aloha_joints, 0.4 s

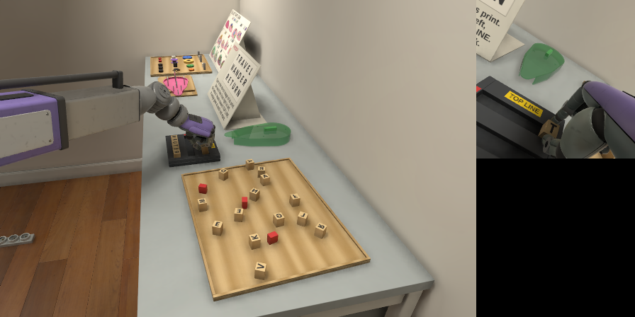R joints -31 78 183 -36 -49 72, 742 329 867, 13 13 -98, 92 -37 7, 0, tips 16 33 121, 15 64 123, 6 33 72, -8 29 66, -17 31 58. Torso joints 696. Base. Camera 329 -473 1385, 47 70 -53, 83 -55 1
[-0.535, 1.356, 0.183, -0.622, -0.861, 1.263, 0.00, 0.016, 0.033, 0.121, 0.015, 0.064, 0.123, 0.006, 0.033, 0.072, -0.008, 0.029, 0.066, -0.017, 0.031, 0.058, 0.696, 0.000, 0.000, 0.000]

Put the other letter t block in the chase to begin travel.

[-0.501, 1.372, 0.196, -0.465, -0.915, 1.143, 0.00, 0.016, 0.040, 0.119, 0.016, 0.059, 0.121, 0.006, 0.033, 0.073, -0.008, 0.029, 0.065, -0.016, 0.031, 0.059, 0.696, 0.000, 0.000, 0.000]
